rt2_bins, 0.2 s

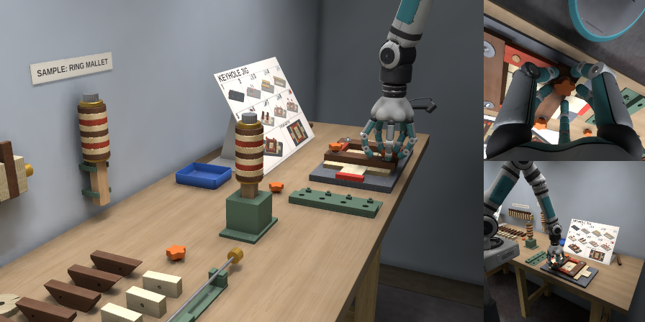R 385 -179 911, -1 0 -100, 46 89 -1, 55, tips 0 -29 147, 29 -10 147, 18 24 147, -28 40 147, -29 -10 147. Base. Camera 181 1109 1309, 42 -85 -32, -90 -44 -1

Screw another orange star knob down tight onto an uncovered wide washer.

0 129 129 128 128 128 124 188 128 134 128 123 130 128 125 124 128 128 128 128 133 130 128 128 128 128
